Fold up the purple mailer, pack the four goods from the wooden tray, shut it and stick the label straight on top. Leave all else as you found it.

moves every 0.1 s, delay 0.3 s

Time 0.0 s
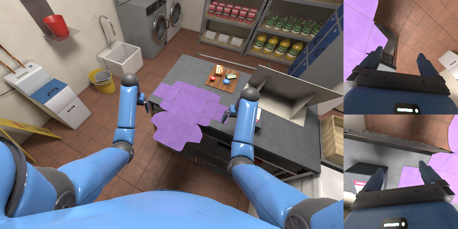C557 R590678355500600500401500510094e569640280 L454672372500600500401500510094e452639296

hold
R500497500 L500497500
R500490500e500491500 L500490500e500491500
R500481500e500482500 L500481500e500482500
R500476500e500478500 L500476500e500478500
R500477499e500479500 L500477499e500479501
R500480499e500480500 L500480499e500480500
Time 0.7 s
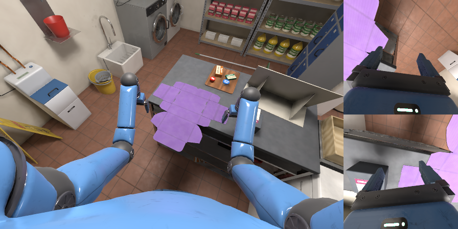C557 R590678355500600500401500510094e569640280 L454672372500600500401500510094e452639296

R500486500e500482499 L500486500e500482498
hold
hold
hold
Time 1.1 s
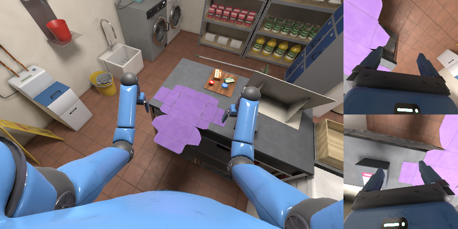C557 R590678355500600500401500510094e569640281 L455672372500600500401500510094e452639296

hold
hold
hold
B500502498
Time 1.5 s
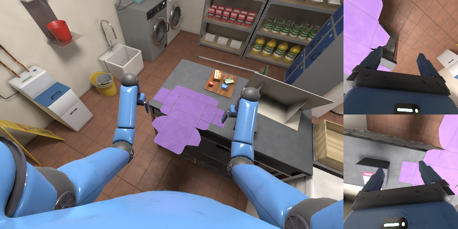C557 R590678355500600500401500510094e569640280 L454672372500600500401500510094e452639296

B500505496
B501508494
B501511491
B501514489
B501517487
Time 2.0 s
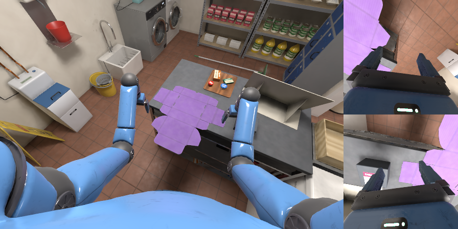C557 R589678355500600500401500510094e568640281 L454672372500600500401500510094e451639296

B502520484
B502523481
B503526479
B503528477
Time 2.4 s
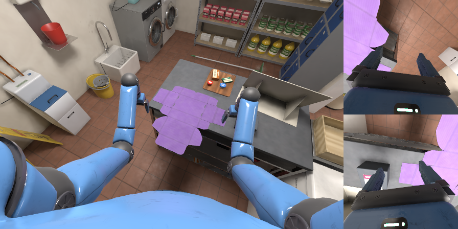C557 R590678355500600500401500510094e568640281 L454672372500600500401500510094e451639296

B503531475
B503534473
B504537470
B504539468
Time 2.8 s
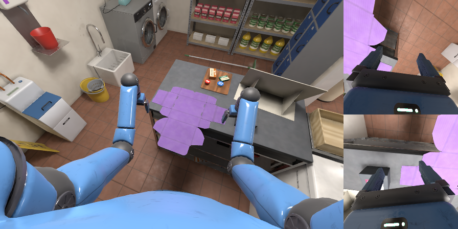C557 R590678355500600500401500510094e568640280 L454672372500600500401500510094e451639296

B505541467
B505544465
B505546462
R499500500 B505548460
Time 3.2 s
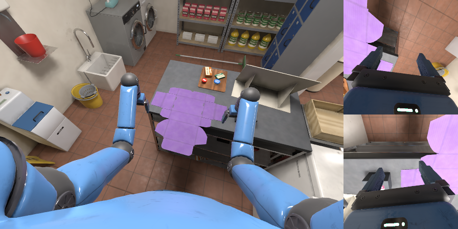C557 R590678355500600500401500510094e569640281 L454672372500600500401500510094e451639296

B506551459
B506553458
B507555456
B507556454
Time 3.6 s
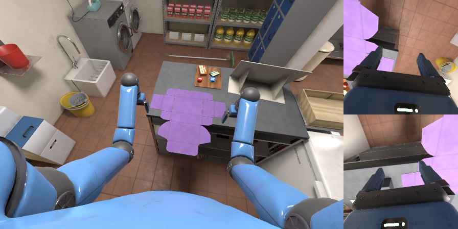C557 R589678355500600500401500510094e568640281 L454672372500600500401500510094e451639296

B507558452
B507560451
B508562450
B508563449
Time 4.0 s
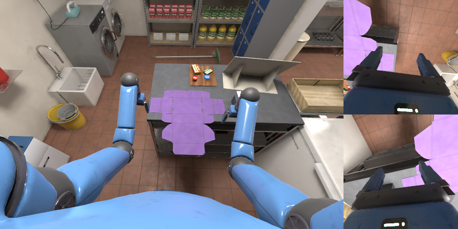C557 R590678355500600500401500510094e569640281 L455672372500600500401500510094e452639296

B508564448
B508566447
B508567446
B508567445
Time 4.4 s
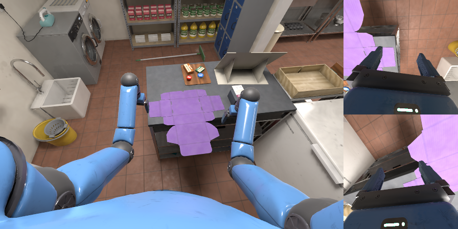C557 R590678355500600500401500510094e569640281 L454672372500600500401500510094e452639296

L500500500 B509568444
B509569444
B509570444
B509570443
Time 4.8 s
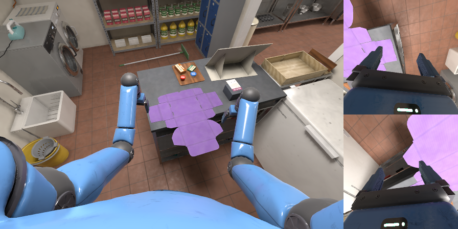C557 R590678355500600500401500510094e569640281 L455672372500600500401500510094e452639296

B509570443
B509570443
B509570443
B509571442
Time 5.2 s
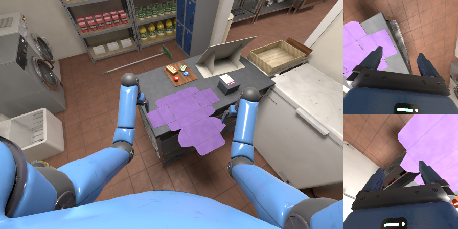C557 R590678355500600500401500510094e569640281 L455672372500600500401500510094e452639296

B509571442
B509570443
B509569444
B509569444
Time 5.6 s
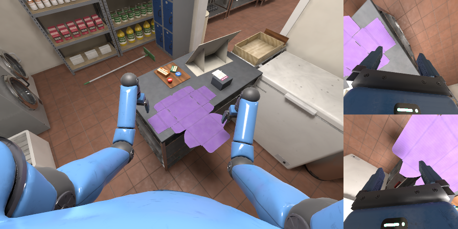C557 R590678355500600500401500510094e568640281 L454672372500600500401500510094e451639296

B509568445
B509568445
B509567445
B508566447
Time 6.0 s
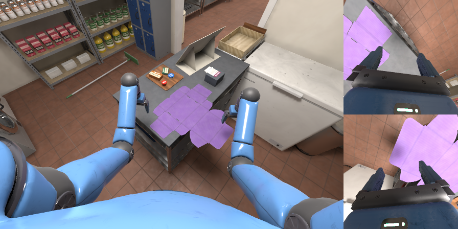C557 R590678355500600500401500510094e569640281 L455672372500600500401500510094e452639296

B508564448
B508563449
B507561450
B507560451
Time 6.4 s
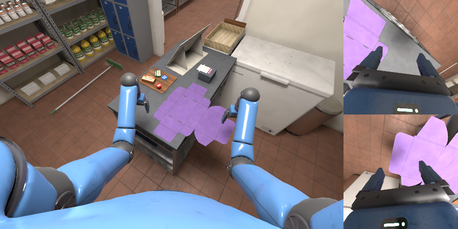C557 R590678355500600500401500510094e569640281 L455672372500600500401500510094e452639296

B507559452
B507557454
B506554456
B506553457
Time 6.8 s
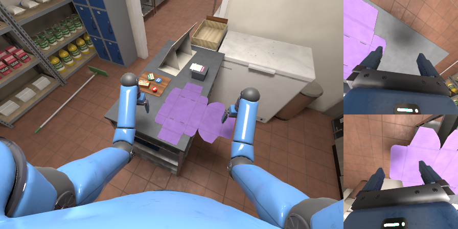C557 R590678355500600500401500510094e569640281 L454672372500600500401500510094e452639296

B506551459
B506548461
B505546462
B504544464
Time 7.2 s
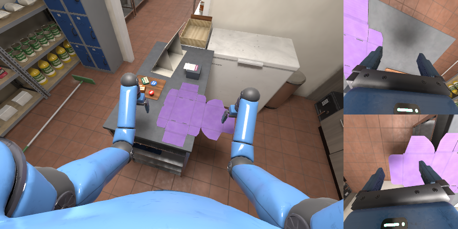C557 R590678355500600500401500510094e569640281 L455672372500600500401500510094e452639296

B504542466
B504539469
B504537470
B504534472
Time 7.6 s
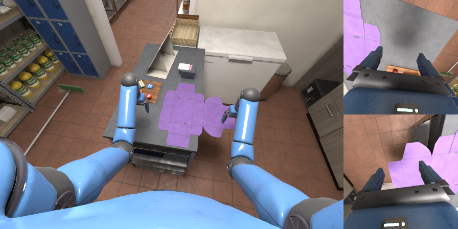C557 R590678355500600500401500510094e569640280 L455672372500600500401500510094e452639296

B503531475
B503528477
B502526479
B502523481
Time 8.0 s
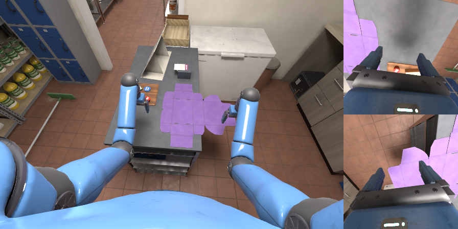C557 R590678355500600500401500510094e569640280 L455672372500600500401500510094e452639296

B502520484
B502517486
B501514489
B501511491
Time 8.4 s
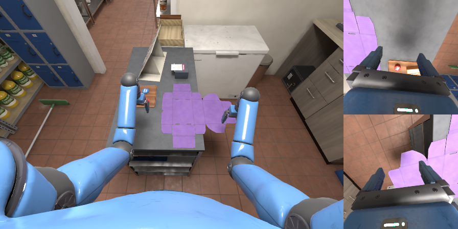C557 R590678355500600500401500510094e569640281 L455672372500600500401500510094e452639296

B501508493
B500506496
hold
hold
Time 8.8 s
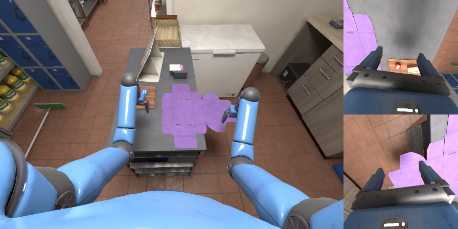C557 R590678355500600500401500510094e569640280 L455672372500600500401500510094e452639296

hold
hold
hold
hold
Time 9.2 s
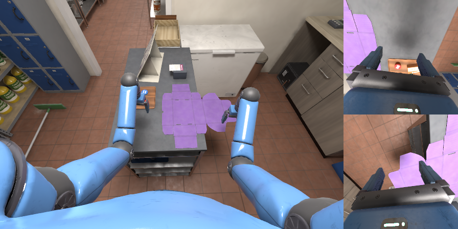C557 R590678355500600500401500510094e569640281 L455672372500600500401500510094e452639296

hold
R488505500502510499460 L521508500504515496500
R477510500504519499460 L544515501508529492500
R472512499504522500460 L552518500509533491500
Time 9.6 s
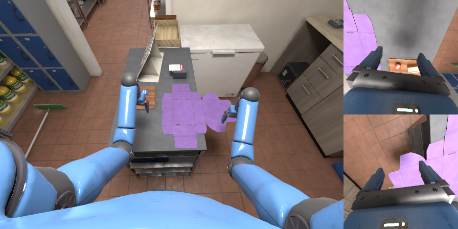C557 R590678355500600500401500510094e569640280 L455672372500600500401500510094e452639296

R473512500505522500500 L552518499509533491500
R473513500504522501460 L552518499509533491500
R472512500504522501469 L552518500509532491500
R472512500504522502500 L552518499508530490500
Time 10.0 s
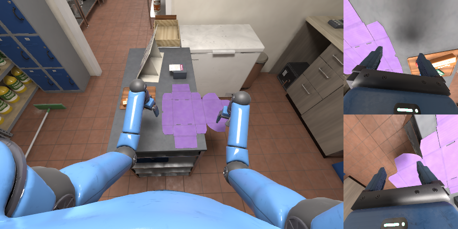C557 R578683355502600506409500541069e563643275 L475680372515599509417507555094e455642290

R473512500504522502500 L551518498508528490500
R473512500504521503500 L551518498508527491500
R472513500503521503500 L550519498507526491500
R474515499502522503500 L544524498505523491500
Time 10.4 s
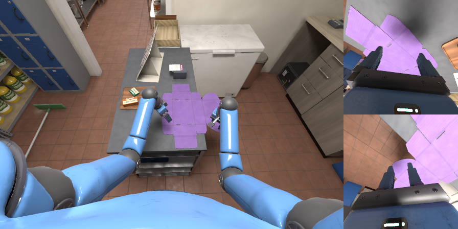C557 R566689355503599511428495569038e559645270 L498688372533594510451508587094e460642289

R477517500501523504500 L536531498503520492500
R481522499499524504500 L522531499504516492500
R485525499498525503500 L510526499506512493500
R491524499498526502500 L502520499504506495500
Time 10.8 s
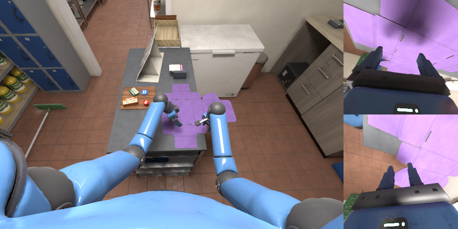C557 R555696355503599513455489589038e556646268 L517699371546589503485505599094e464639294

R496520499498525502500 L500515500
R499512499499515502500 L500512500
R500504499500505501500 L500510500
L500508499
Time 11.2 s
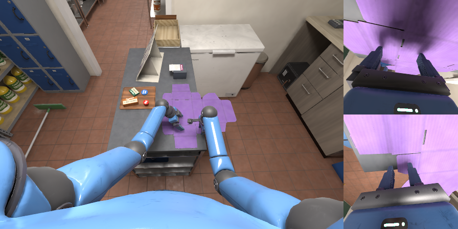C557 R551706355504600509492492599038e555646270 L520708371553585501497500600094e465637296

L500509498
hold
R500501502500500500500
hold
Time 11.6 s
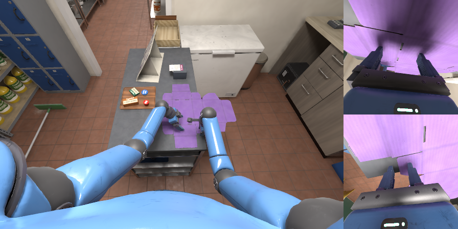C557 R551707355503600509497491600038e555646271 L520710372554584502496500600093e465636299

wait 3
R501501502
R501501503
hold
hold
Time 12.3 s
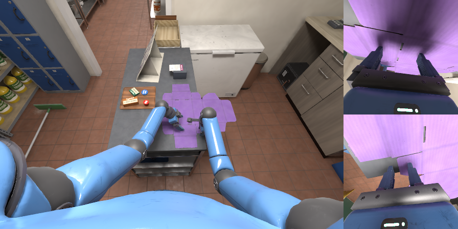C557 R551707355503600509497491600038e555646271 L520709372554584502496500600093e465636298

hold
R500500502
Re500505500 Le500506499
Re500511499 Le500513497
Re500514499 Le499516496
Re500512500 Le500513497
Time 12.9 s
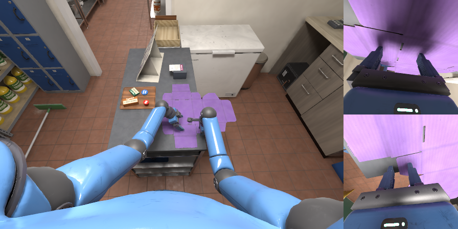C557 R551707356503600509497491600038e555646271 L520709372554584502496500600093e465637298

R500501501 L500510498
hold
hold
hold
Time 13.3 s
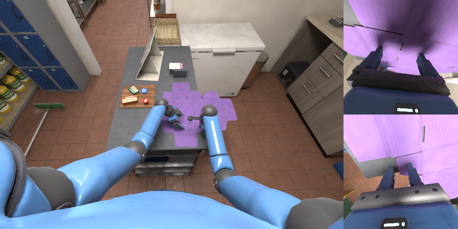C557 R551702355503600509497491600038e555646271 L520704372554584502496500600093e465638297

hold
R501508504
R501515506 L500511498
R500513507
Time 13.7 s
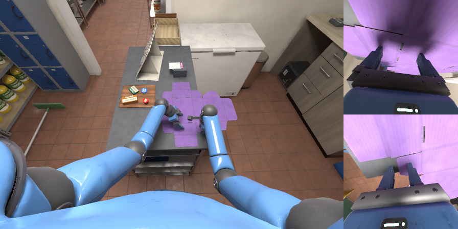C557 R551702356503600509497491600038e555646271 L520704372554584502496500600093e465637297

R500506507
R500504509
R500503512
hold
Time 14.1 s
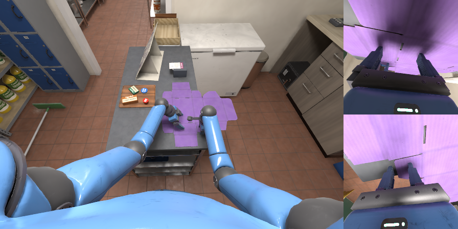C557 R551706358503600508497492600039e555645274 L520704372554584502496499600093e465637298

R501501507
R501498505
R501494506
R500490506 L500511498499501501500
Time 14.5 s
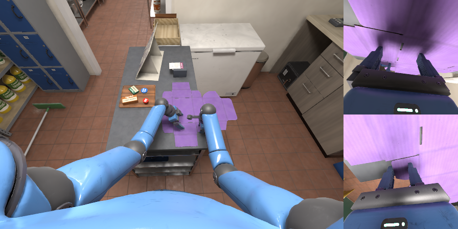C557 R551706359503600507497493600039e555644276 L520704372554584502496500600093e465637297

R500488507
R500486509
R500484512
R500483516501501500500
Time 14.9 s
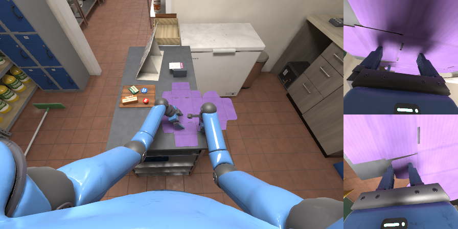C557 R551702360503600508497492600039e555644276 L520704372554584503496500600093e465637298

R500483520
R499486526501500499500
R499489531501500498500
R499495537501501497500
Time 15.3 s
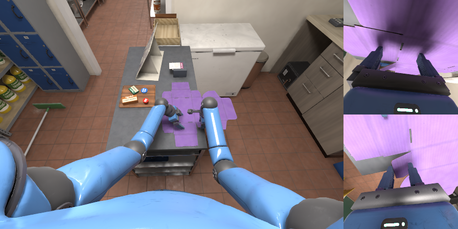C557 R551695364503600508497492600039e554641281 L520704373554584503495499600093e465637298

R500504541501501495500
R500518538501501495500
R501530532501501496500
R502539520500500497500
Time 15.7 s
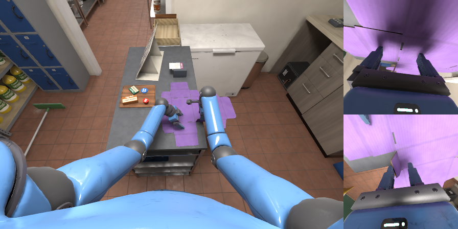C557 R550689379507599508497492600037e553632296 L520705373554584503496499600092e465637299

R502538512500500498500
R501522509
R500515503
R500509502
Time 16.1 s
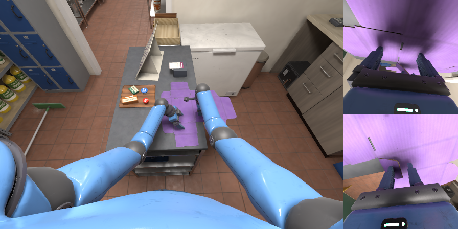C557 R550701388512599508497492600038e550620308 L520704372554584503496500600093e464638297

R500503501
R500495496
R501484490
R501474485500500502500
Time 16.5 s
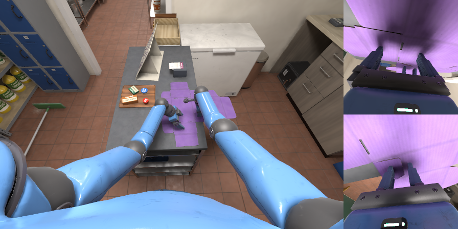C557 R550704389512599509497492600037e550618310 L520704373554584503496500600093e465637297

R501469482500500504500
R501470479499499505500
R501476477498499506500
R501492477494500504500
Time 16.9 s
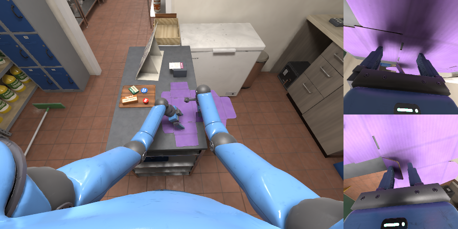C557 R550693382509599510498491600038e552630298 L520704372554584503496500600093e465637297

R501510479491500501500
R501523488493500500500
R500530497
R500528501
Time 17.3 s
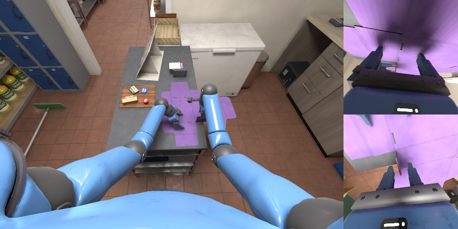C557 R550689372503600503497497600038e554635292 L520704372554584503496500600093e465637297

R500523501
R501514502
hold
hold
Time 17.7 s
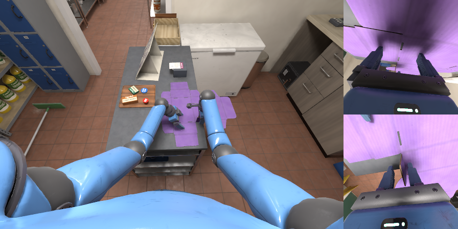C557 R550700371503600500497500600038e554635292 L520704372554584503496500600093e465637297

R500501501500500500462
R500501501
hold
hold
